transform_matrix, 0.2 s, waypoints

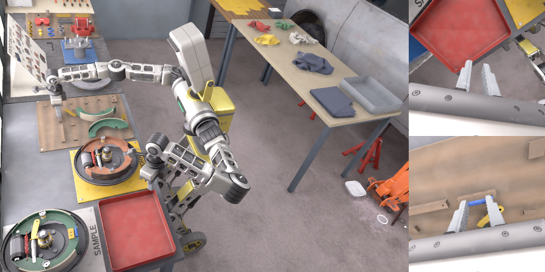R 616 -343 41, 0 0 -100, 2 -100 0, 33. L 329 342 234, 0 0 -100, -76 -65 0, 19. Base. Camera 572 998 1165, -38 -62 -68, -91 36 18
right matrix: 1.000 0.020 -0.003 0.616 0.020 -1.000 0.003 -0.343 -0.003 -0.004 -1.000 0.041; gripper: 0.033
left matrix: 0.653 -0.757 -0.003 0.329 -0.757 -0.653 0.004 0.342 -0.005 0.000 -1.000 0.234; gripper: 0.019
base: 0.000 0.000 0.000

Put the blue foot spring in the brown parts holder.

right matrix: 1.000 0.021 0.015 0.616 0.021 -1.000 -0.001 -0.343 0.015 0.001 -1.000 0.033; gripper: 0.000
